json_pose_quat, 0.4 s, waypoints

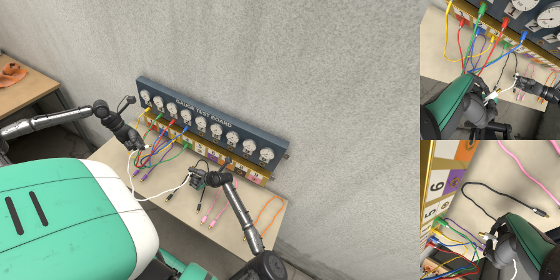R 466 77 112, 0 98 -17, 7 -17 -98, 1, tips 18 35 105, 18 59 107, 6 45 62, -10 43 56, -22 42 51. L 372 223 267, -22 -85 -48, -51 -32 80, 3, tips 20 -35 106, 18 -60 107, 6 -45 62, -10 -44 56, -22 -42 51. Base. Camera 45 -202 967, 58 26 -77, 50 -86 8
{"right": {"position": [0.466, 0.077, 0.112], "rotation": [0.643, -0.765, -0.029, -0.022], "gripper": 0.001, "thumb": [0.018, 0.035, 0.105], "index": [0.018, 0.059, 0.107], "middle": [0.006, 0.045, 0.062], "ring": [-0.010, 0.043, 0.056], "little": [-0.022, 0.042, 0.051]}, "left": {"position": [0.372, 0.223, 0.267], "rotation": [0.509, 0.810, -0.287, 0.046], "gripper": 0.003, "thumb": [0.020, -0.035, 0.106], "index": [0.018, -0.060, 0.107], "middle": [0.006, -0.045, 0.062], "ring": [-0.010, -0.044, 0.056], "little": [-0.022, -0.042, 0.051]}, "base": [0.000, 0.000, 0.000]}

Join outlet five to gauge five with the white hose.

{"right": {"position": [0.525, 0.115, 0.088], "rotation": [0.688, -0.705, 0.121, -0.122], "gripper": 0.000, "thumb": [0.022, 0.060, 0.090], "index": [0.024, 0.036, 0.091], "middle": [0.006, 0.045, 0.063], "little": [-0.022, 0.041, 0.052]}, "left": {"position": [0.372, 0.222, 0.267], "gripper": 0.000, "thumb": [0.021, -0.045, 0.101], "index": [0.021, -0.049, 0.100], "middle": [0.006, -0.046, 0.062], "ring": [-0.010, -0.044, 0.055]}}
